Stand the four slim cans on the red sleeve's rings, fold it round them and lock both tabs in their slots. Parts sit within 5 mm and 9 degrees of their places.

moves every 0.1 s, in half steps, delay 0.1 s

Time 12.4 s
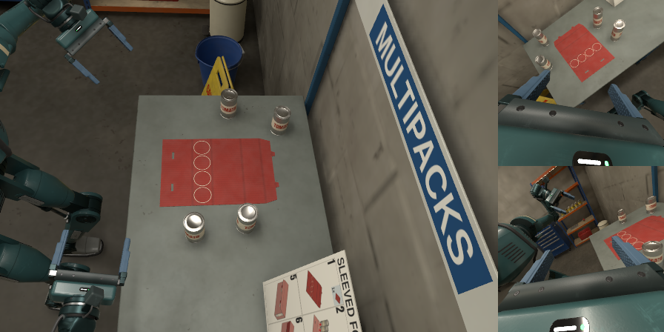C559 R439695320498507600596528500110e377731262 L431682429564572476438530427110e373686500

hold
R500496500 L500496500
R500482500e500482500 L500482500e500482500
R500466500e500464500 L500466500e500464500
R500452500e502454499 L500452500e504454499
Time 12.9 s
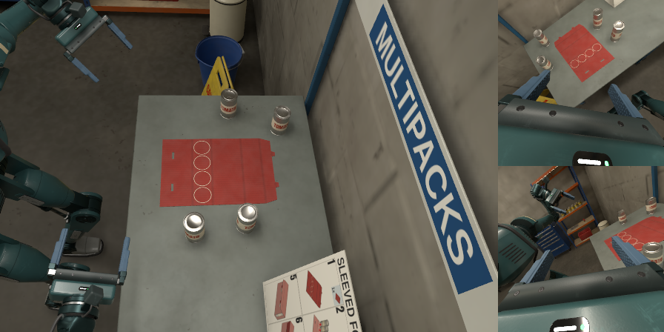C559 R439692320498507600596529500110e377729261 L431679429564573475438530427110e373684499

R500448500e503454498 L500448500e510456497
R500452500e502456499 L500452500e508458497
R500458500e500458500 L500458500e500458500
R500460500e498460501 L500460500e498458501
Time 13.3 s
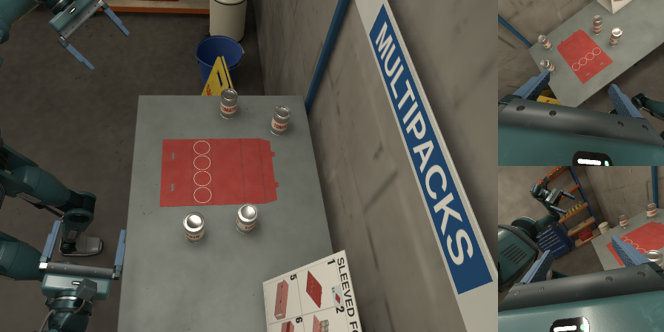C559 R439682320498507600596529500110e378720261 L431669429564573475438530428110e374675499

R500462500e498460501 L500462500e496458501
R500470500e494464502 L500470500e490460503
R500486500e494478502 L500486500e490476503
hold
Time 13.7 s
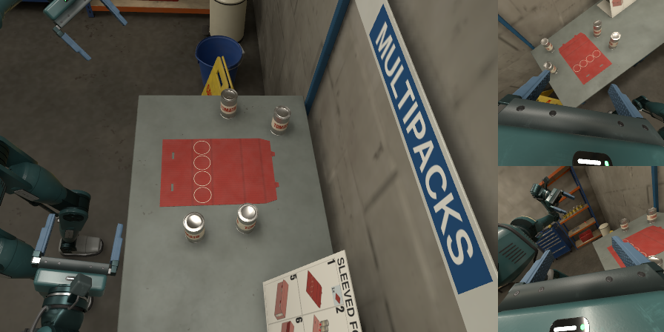C559 R439675320498507600596528500110e377711261 L431662429564572476438530427110e373666499

hold
hold
hold
hold
B506503502
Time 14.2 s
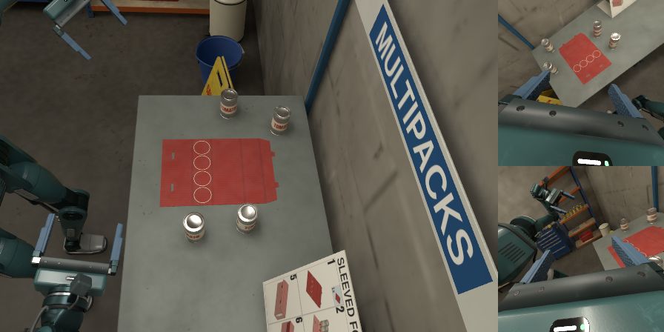C559 R439675320498507600596528500110e377710262 L431662429564572476438530427110e373665500

B518509504
B531516507
B542523510
B549527512
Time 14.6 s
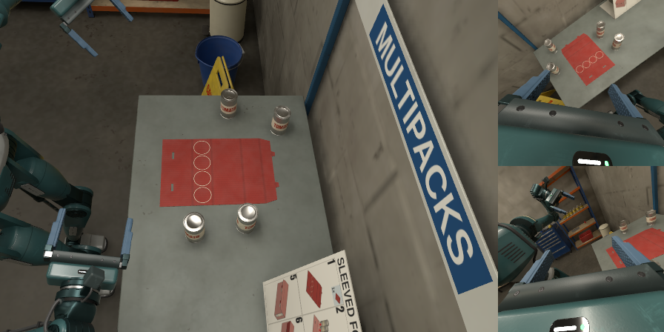C559 R444674323497507600596528501110e384710266 L434661432565572476439531427110e378665504

B553528513
B551527513
B547525512
B539521510
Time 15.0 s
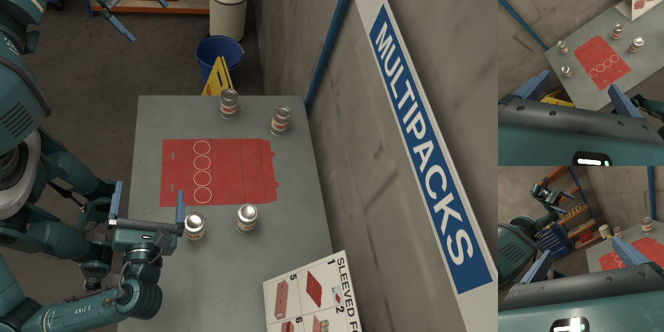C559 R469675341493507600596529505110e410710280 L456662449565573479442530425110e394665517

B527515507
B514508503
hold
hold
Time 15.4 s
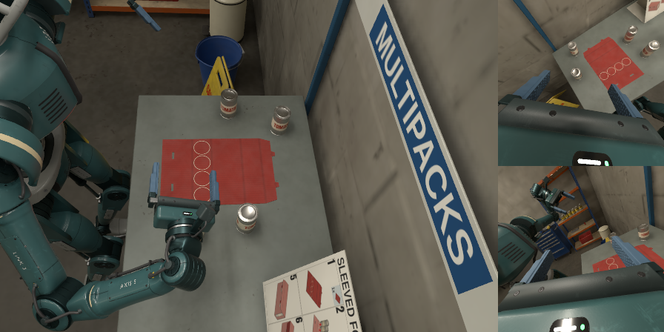C559 R483675352491507599596529507110e424710289 L466662459566573480443530423110e403665526

hold
hold
hold
hold
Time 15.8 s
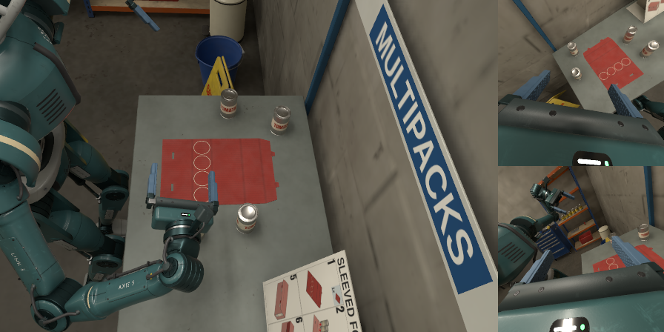C559 R482675351491507599596528507110e424710288 L466662459566572480443530423110e403665525

R500504500497502500500 L503506500500498500496
R500524500487510503500 L521536501495488504500
R502548499476518506496 L540570502492478509492
R500558497471522505500 L548588503490472510500
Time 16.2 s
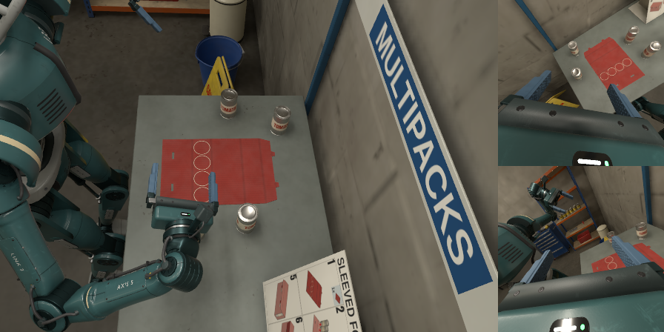C559 R482677351494511599596529503110e422710287 L468665459566573481446529421106e403666525

R502560496470522503497 L548590503490470510496
R500560497470522503500 L548590503492470509500
R499560496471522505500 L548590503492472509500
R501560494469522506500 L545592503490472510500
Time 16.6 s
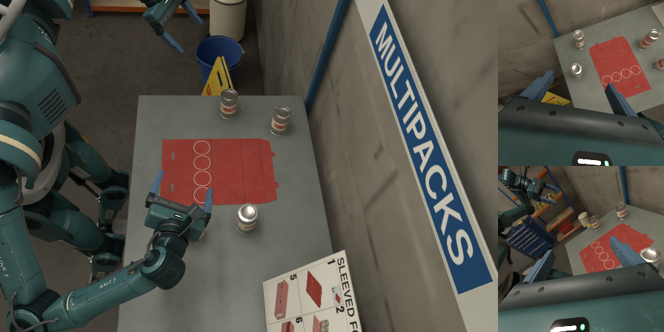C559 R482688351507529595594531484103e414708281 L477681460563576489459520411097e407675523

R501558494468522504496 L542594503490470510496
R499560493468522504500e475488484 L542594503490468510500
R499560493471524505500 L541594504490468510500
R499558493471524505500 L541594504490470510500
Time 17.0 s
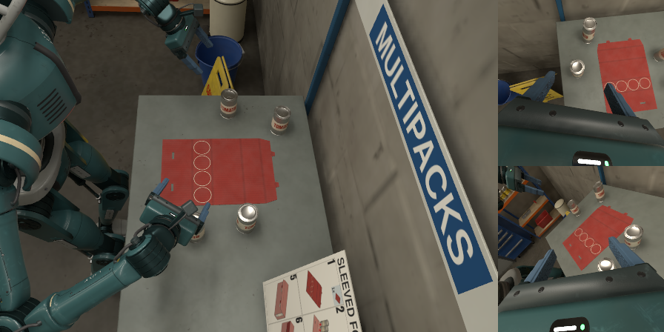C559 R482701350521550584588527462099e408705277 L486701460559581496478511403093e412685518

R498558491469522506495 L540594502492470509497
R498558491468522504500 L540594502492470509500
R498558491470522503500 L535588503492472509500
R497556490471522505500 L521556501494482505500
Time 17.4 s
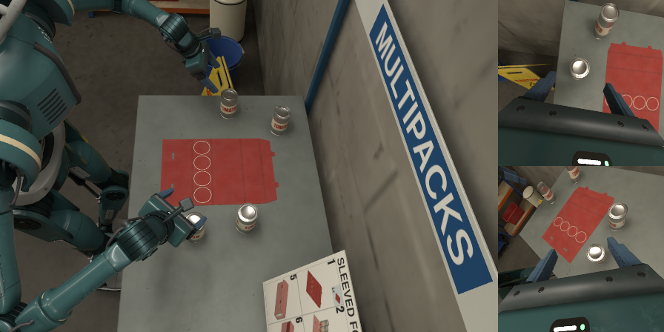C559 R482715348532570563578518440094e405702274 L496724461552585504502503400090e416695511

R497556490469522506496 L507520499
R497556490469524506500
R497550490472522504500
R498530494481514502500
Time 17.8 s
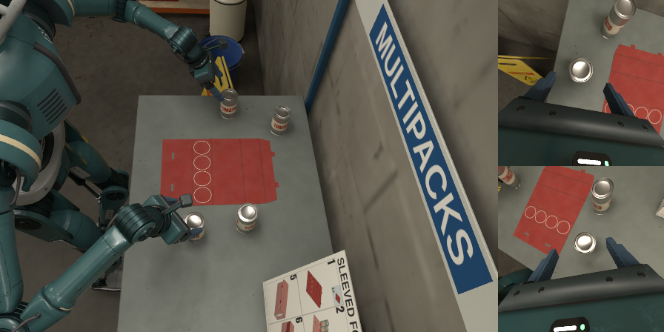C559 R481727346538583540566506425090e407702275 L499731461550587505510500401090e417698508

R499510498
hold
hold
hold
hold
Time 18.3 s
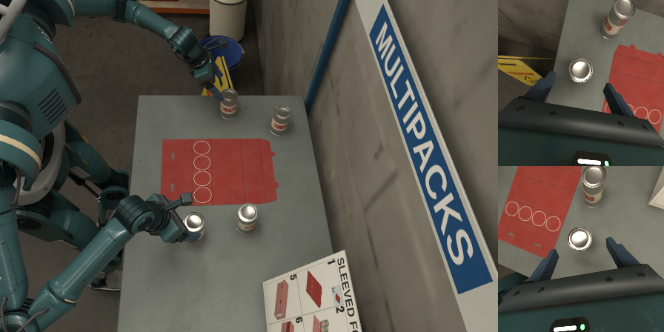C559 R481731345540587530561500421090e409704277 L499731461550587505510500401090e417698508

R499502498
hold
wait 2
L512524503
L526546505500500500495
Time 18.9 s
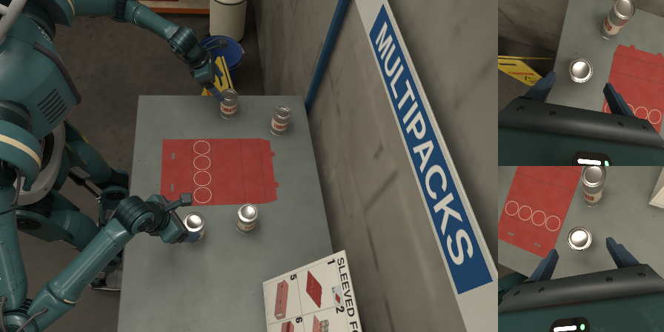C559 R481731345540587530561500421090e408704276 L499731461550587505510500401090e417698508

L531556504
L530554502500502500486
L528552504
L526548505
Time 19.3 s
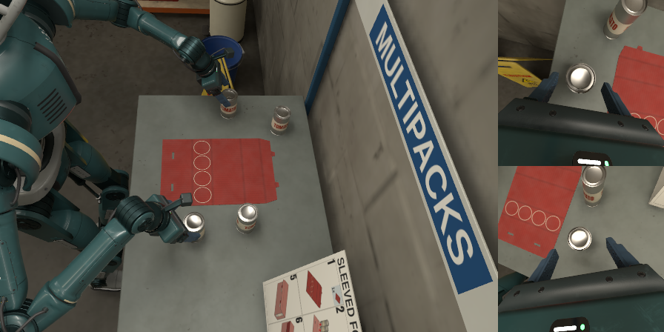C559 R481731345540587530561500421090e408704276 L505742462550587505510500400077e418701505

L520536503
L513524500
L507510499
hold
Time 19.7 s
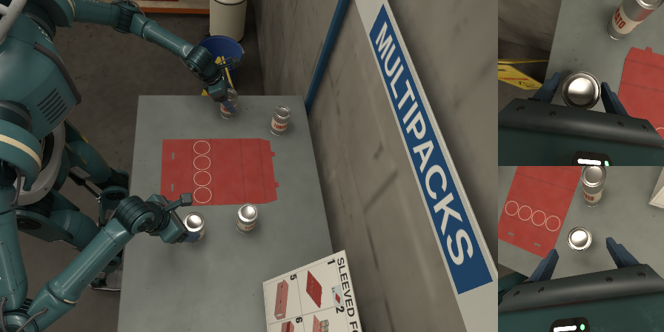C559 R481731345540587530561500421090e408704276 L509750463550587505509500400074e419704502

hold
L500500500500498500471
hold
L500500500500500500500
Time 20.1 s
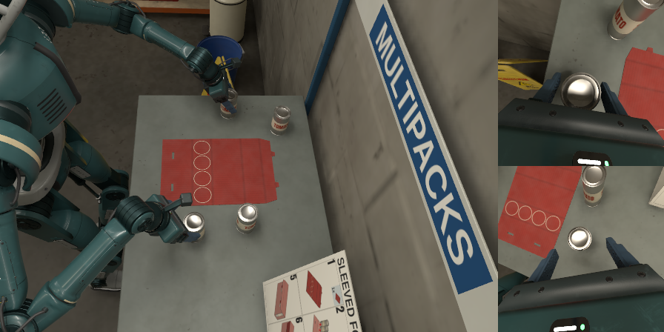C559 R481731345540587530561500421090e408704276 L510750463550587505510500400068e419704502

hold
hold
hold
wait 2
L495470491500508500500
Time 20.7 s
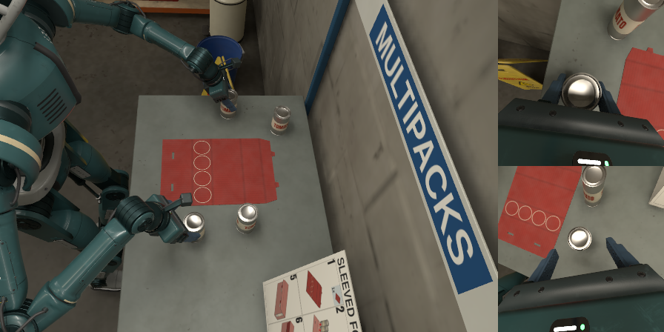C559 R481731345540587530561500421090e408704276 L510750463550587505510500400056e419704502

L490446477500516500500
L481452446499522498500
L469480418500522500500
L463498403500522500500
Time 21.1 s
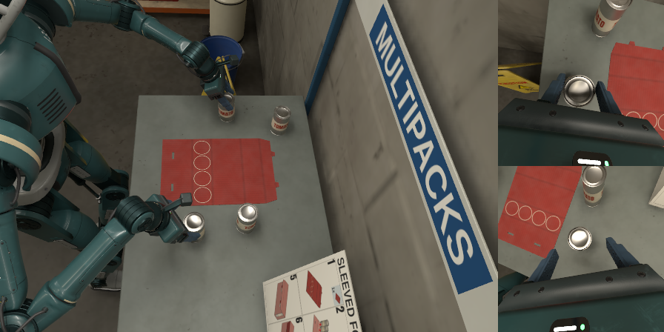C559 R481731345540587530561500421090e408704276 L507742455551586499498500400058e420702503

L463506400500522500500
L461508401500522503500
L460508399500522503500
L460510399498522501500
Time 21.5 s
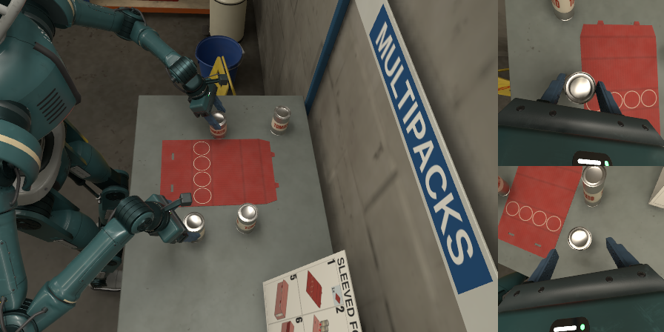C559 R481731345540587530561500421090e408704276 L499742434550586492482501402058e423706497

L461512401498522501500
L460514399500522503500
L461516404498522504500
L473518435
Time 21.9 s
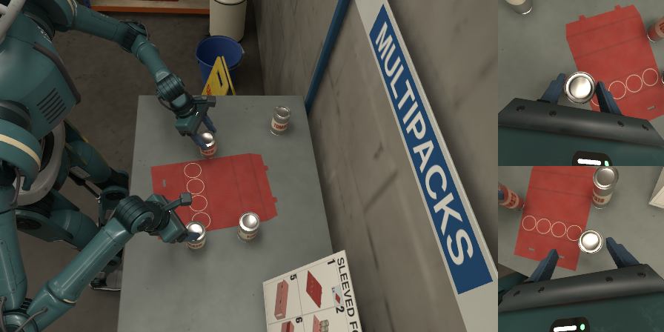C559 R481731345540587530561500421090e408704276 L492742416549586486469502405058e427710487

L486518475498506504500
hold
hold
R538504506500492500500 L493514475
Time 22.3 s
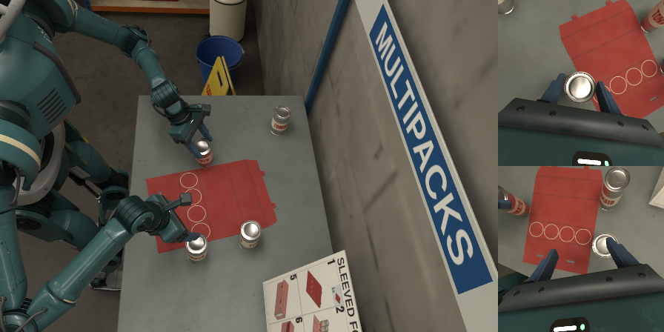C559 R481731345540587530561500421090e408704276 L489742408548586482463501407058e429711483

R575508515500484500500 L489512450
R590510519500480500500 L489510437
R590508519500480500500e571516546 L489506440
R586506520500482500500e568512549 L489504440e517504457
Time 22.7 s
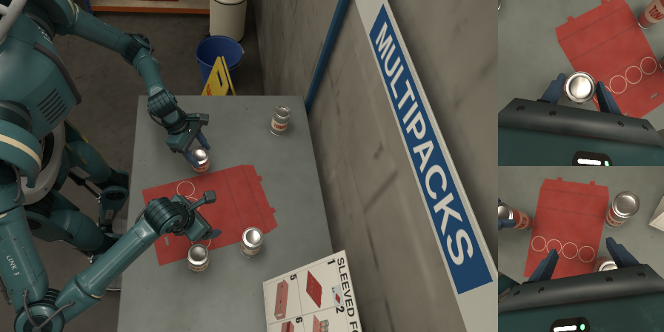C559 R493733348536587534569500427090e418706282 L488742401547586483463502407058e432712477

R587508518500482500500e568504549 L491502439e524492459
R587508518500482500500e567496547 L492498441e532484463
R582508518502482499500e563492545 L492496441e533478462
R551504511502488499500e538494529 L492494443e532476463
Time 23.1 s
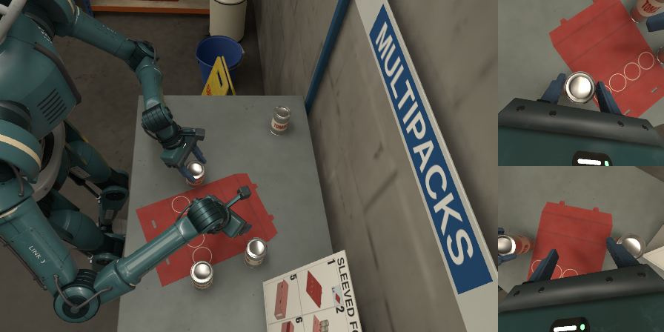C559 R512734352531587539578500437090e433707292 L486742388547587482463501407058e437711468

L491494446497500500500e530476464
L494500466e521480478
L499506488e512486496
L501508502
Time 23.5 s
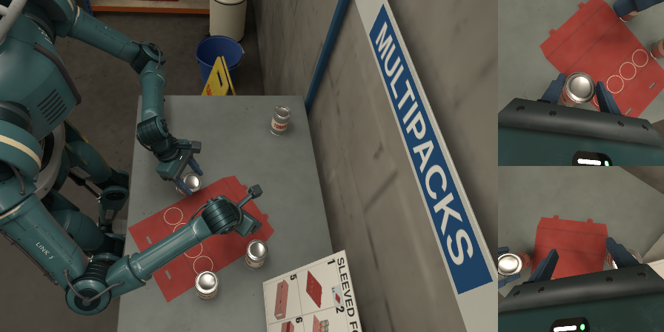C559 R518735353529587541581500442090e438707296 L484742378546587482463500407058e443706461

L501510502
L498512501
L498516501501500502520
hold
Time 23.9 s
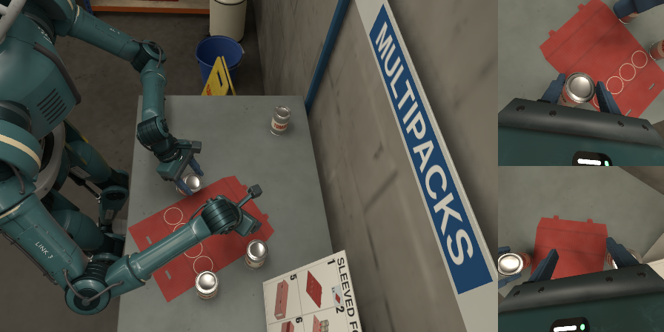C559 R518735353529586541581500442090e438707296 L485742378547586481463500407057e444705461

hold
R500500500
hold
hold
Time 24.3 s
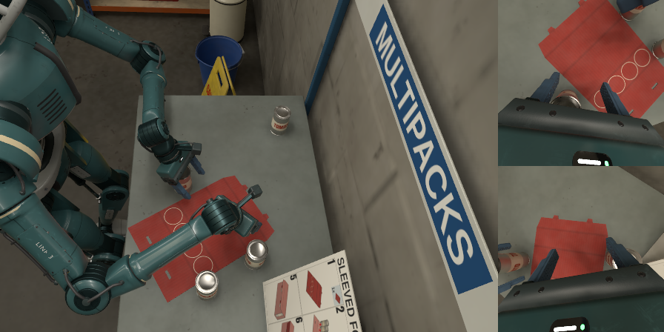C559 R518735353529587541581500442090e438707296 L484744378546587481463500407077e443706461

hold
hold
L498494501
L485470507
L473444514502498499500
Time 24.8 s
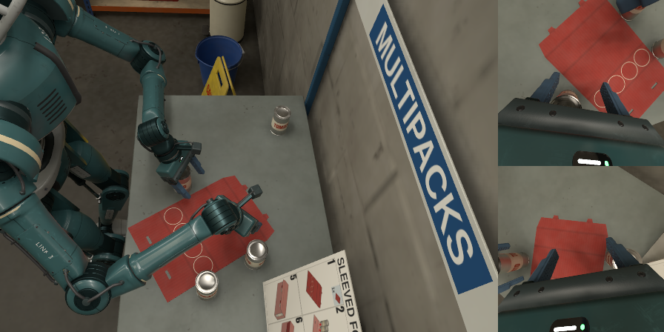C559 R518735353529587541581500442090e438707296 L484743378546587481463500407077e443706461

L475434527502496499500e522466521
L493442541500494500503e524456534
L528466556500492500500
L558492569501488502500
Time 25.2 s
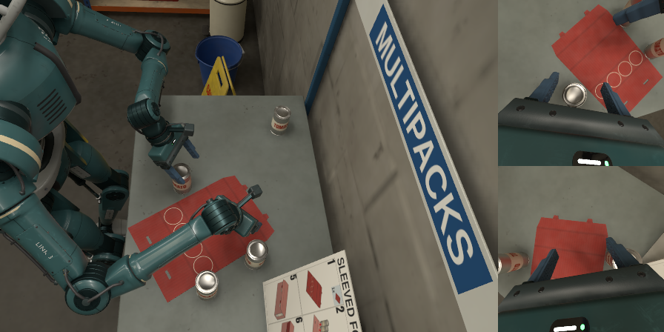C559 R518735353529586541581500442090e438707296 L481730384548586483466500406080e447700466

L573506575501488502500
L577508577500488500503
L576506575500488500500
L576506575500488500500
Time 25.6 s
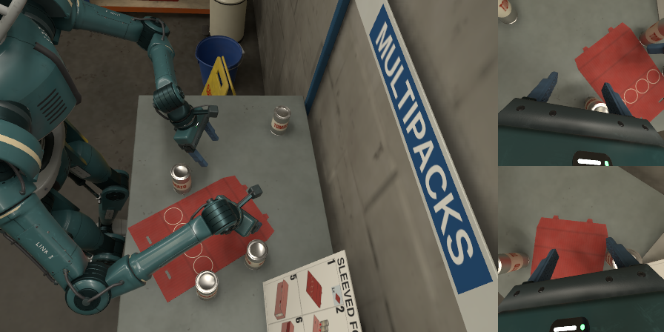C559 R518735353529586541581500442090e438707296 L496731401548587487474500403083e445697477

L575506574500490500500
L576506575500490500500
L575506574500488500500
L575508574499488498504
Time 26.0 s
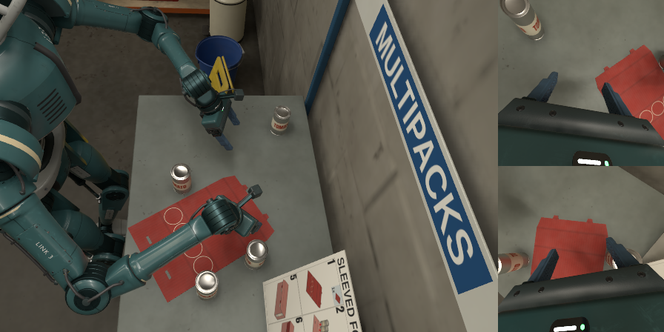C559 R518735353529586541581500442090e438707296 L512732417549587491482500402083e444693483

L575508574499488498500
L576506575500488500505
L575506574502490499500
L575506574502490499500
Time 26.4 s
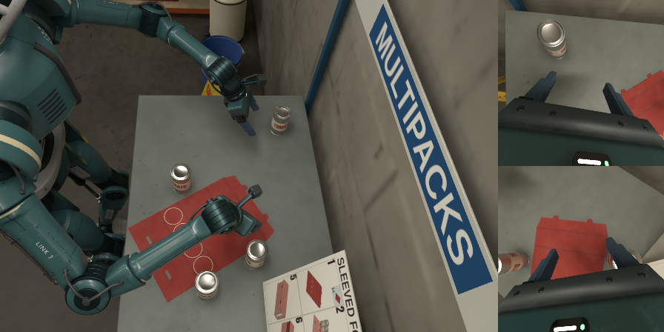C559 R518735353529587541581500442090e438707296 L528734433549587495491500400089e445691486

L575506574500488500500
L571506569500488500500
L543502543
L514500515
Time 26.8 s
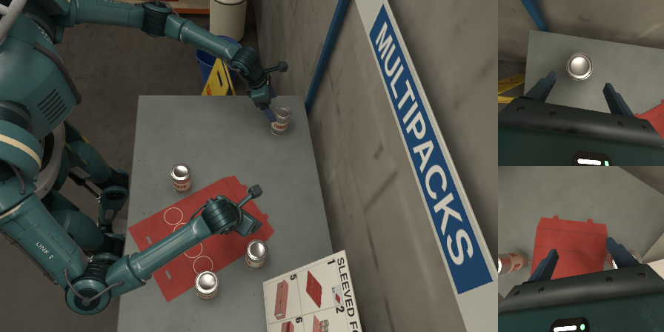C559 R518735353529587541581500442090e438707296 L543735448549587499498500400089e448687482

L502498499500500497500
hold
L500502500
hold
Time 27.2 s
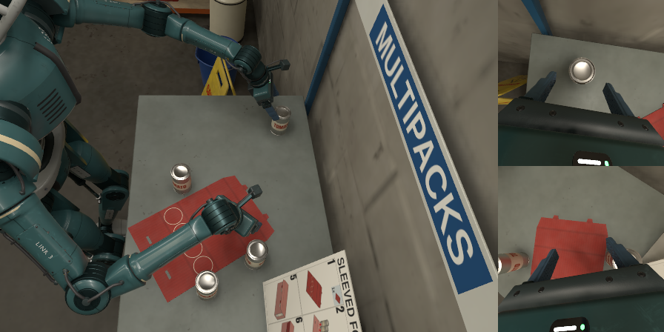C559 R518735353529587541581500442090e438707296 L544735448550586499498500400089e448687482

hold
R483496513498516501500
R465492527498532504500
R456490534499538506500
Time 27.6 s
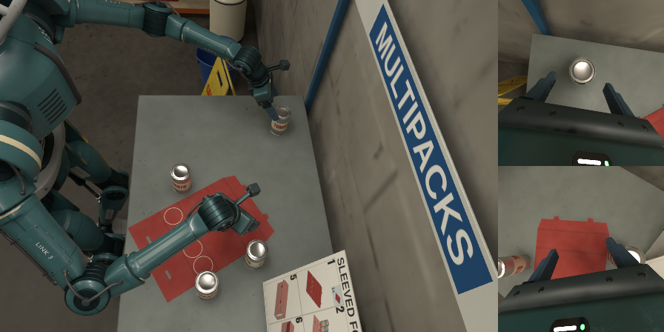C559 R516734355531587538576500436090e437707296 L544735448550586499498500400089e448687482

R457490536499538506500
R459494535499538506500
R457492533499538506500
R456492531499538506500
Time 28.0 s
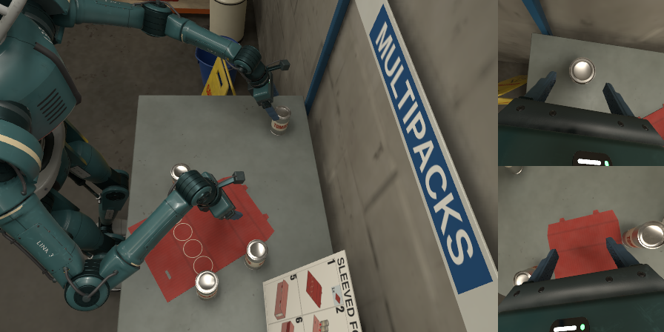C559 R508733361537588529558502419090e435711299 L544735448550586499498500400089e448687482

R456494534499538506500
R457496533499538506500e514502522
R456498534499538506500e524488512
R456498531499540506500e530484512
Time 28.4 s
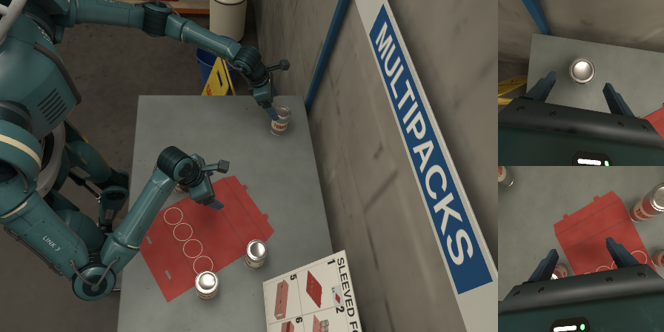C559 R497731369541590516530503405090e436714304 L544735449550586499498500400089e448687482

R454502533499540506500e530488522
R454502533499538506500e531488527
R453504534501538507500e531490534
R454506533501538507500e531490537
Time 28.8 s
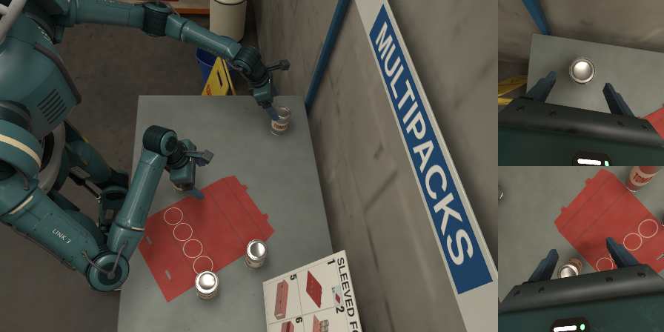C559 R487731376540592503501503400090e442711308 L544735448550586499498500400089e448687482

R453508534499538506500e530490542
R453506534499538506500e536480540
R453506534501538507500e554454534
R453508534499538508500e563438532
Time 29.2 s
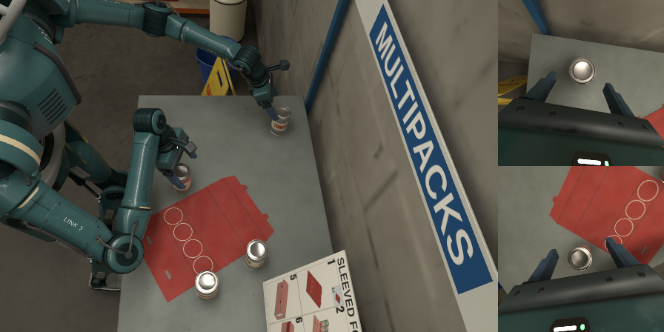C559 R477732383536593492473502404090e449709316 L544735448550586499498500400089e448687482

R458508530498536507500e554440537
R473504518500524503500e530466525
R489500506501510502500e510488510
hold
